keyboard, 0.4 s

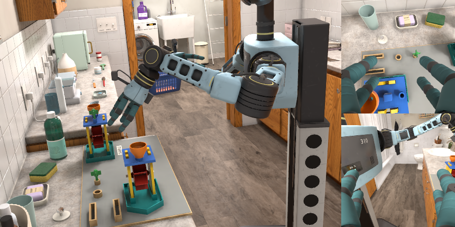R 45 336 1549, 40 7 -91, -92 7 -39, 112, tips 19 -66 131, 19 66 131, -19 66 131, -19 -66 131. L -188 383 1076, -62 78 -5, -8 0 100, 61, tips 19 39 131, 19 -39 131, -19 -39 131, -19 39 131. Camera 644, -2 33 94, 100 8 0

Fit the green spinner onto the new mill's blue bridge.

L> a44 f67 w31 k1 e16 l3
